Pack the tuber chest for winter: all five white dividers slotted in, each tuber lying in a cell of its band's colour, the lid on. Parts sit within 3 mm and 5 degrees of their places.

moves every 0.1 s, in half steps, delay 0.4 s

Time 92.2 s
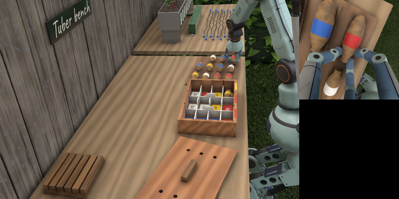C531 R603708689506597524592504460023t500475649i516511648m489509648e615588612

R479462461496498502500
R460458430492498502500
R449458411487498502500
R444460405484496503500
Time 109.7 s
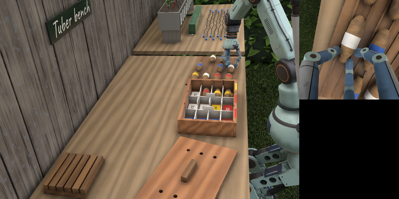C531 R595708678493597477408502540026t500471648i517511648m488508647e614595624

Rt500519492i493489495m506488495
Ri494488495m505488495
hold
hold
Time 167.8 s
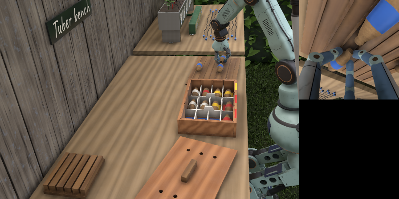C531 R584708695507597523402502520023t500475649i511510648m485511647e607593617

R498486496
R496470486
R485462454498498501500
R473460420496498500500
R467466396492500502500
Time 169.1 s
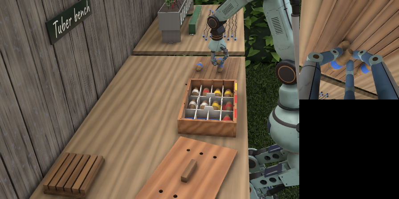C531 R572695660504599515402501518022t500476648i511509647m485511647e614582595

R460478382486498502500
R460478382485500505500
R460476382485500505500
R460476382485498505500
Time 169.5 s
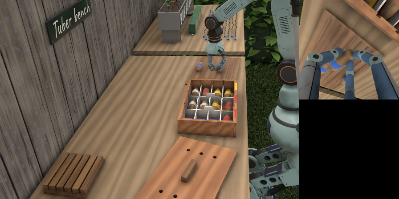C531 R564690634501600505402500517022t500476648i511509647m485511647e620579585

R460478382486498504500
R460478382486498504500
R460478382484498503500
R460478382484500503500
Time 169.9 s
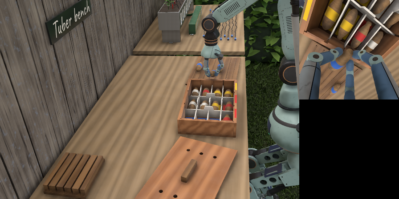C531 R555685607499600496401499517022t500476648i511509647m485511647e626578582

R458476383485500505500
R460476382485498505500
R461482384486498504500
R460504386488500503500
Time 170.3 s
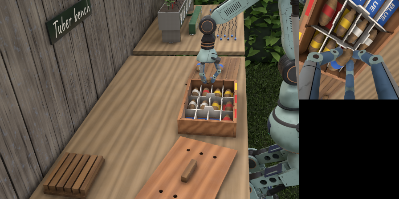C531 R547680581496599486401498515022t500476648i511509647m485511647e626578582

R462532396488500503500
R473568429
R487590464
R494576487496500502500
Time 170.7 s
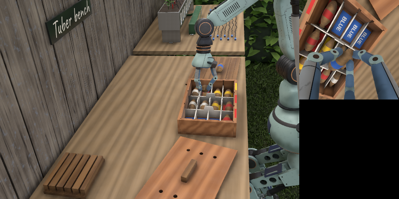C531 R538675555493597477401497515022t500476648i511509647m485511647e621579582

R499550498
R501524502
hold
hold
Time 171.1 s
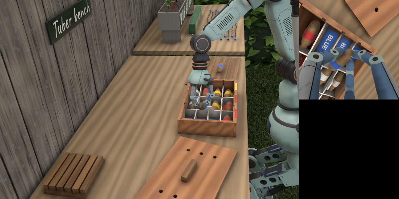C531 R532690539493596472401497515022t500476648i510509647m485511647e606583577

hold
R499508498505496502500
R498518496510492502500
R498520496507494501500
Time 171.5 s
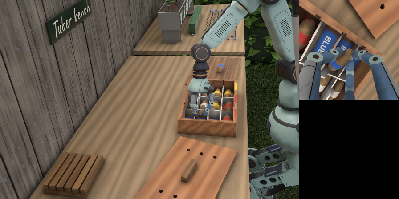C531 R532695539492596472401496515022t500476648i510509647m485511647e605583577

R499516498
R500508500
R500502500
hold
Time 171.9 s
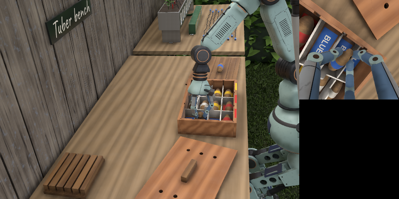C531 R532697538492597475401494511022t500476648i510509647m485511647e604584576

hold
Rt500493499i503502500m497502500
Rt500495498i504503500m496502500
Rt500495498i505503500m495503500
Rt500492499i503501500m497502500
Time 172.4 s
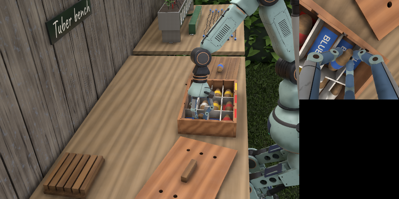C531 R532699538492597476401494511022t500476648i510509647m485511647e602585576

Rt500493500i501499500m500499500
Rt500496501i500498500m501498500
Rt500500501i500498500
hold
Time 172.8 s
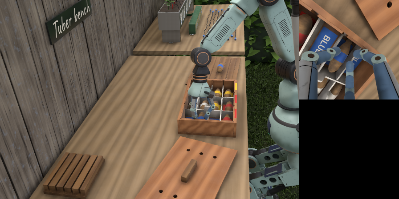C531 R532699538492597476401494511031t500470646i514512647m481513647e602585576

Rt500501500m500499500
Rt500501500
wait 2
R503486505
R506470517
R518468551
R530476587500502500500
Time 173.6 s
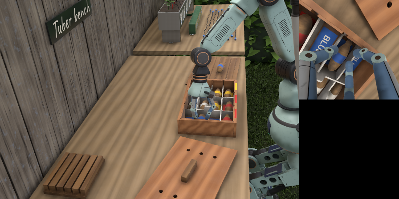C531 R532699538492597476401494511033t500466647i515509647m482511646e602585576

R537484611499506498500
R540492623499508498500
R542496622501508497500
R542496622501508497500
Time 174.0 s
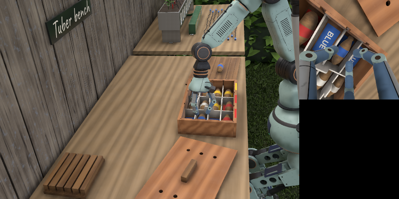C531 R535694546492597476401494511033t500466647i515509647m482511646e610581580

R540498623501508497500
R540498623503508496500
R540496623503508496500
R542496626501508497500
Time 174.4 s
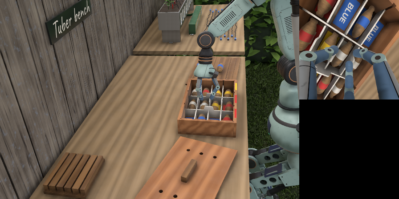C531 R542692570491596475401495516033t500466647i515509647m482511646e618579583

R542498626501508497500
R539498625502508495500
R538498623502508495500
R539496625503508496500
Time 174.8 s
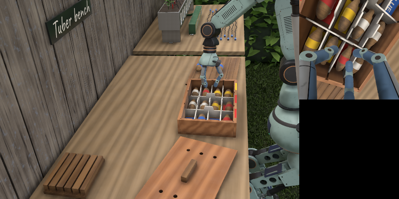C531 R551691597491596475402496522033t500466647i515509647m482511646e621579584

R541496624503508496500
R542498626501508497500
R542498626501508497500
R541498624503508496500
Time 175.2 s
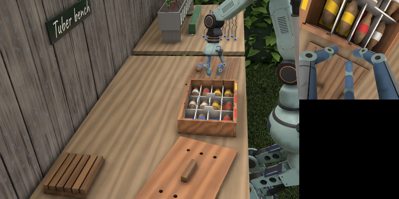C531 R561690628491597475404499528033t500466647i515509647m482511646e616581591

R539500625503508496500
R538506623501508497500
R533534604501506497500
R526560578
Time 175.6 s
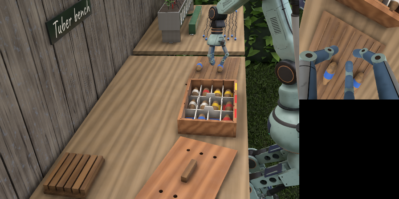C531 R569689652491597476406500534033t500466647i515509647m482511646e613584601

R514560544
R505546515
R500524500
R499508498
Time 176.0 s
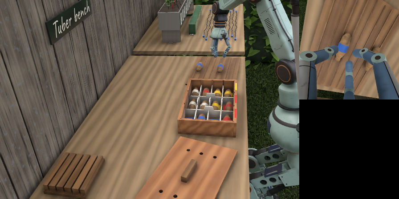C531 R578693679492597476408502539033t500466647i515509647m482511646e610595622

hold
hold
Ri503501500m503498500
hold
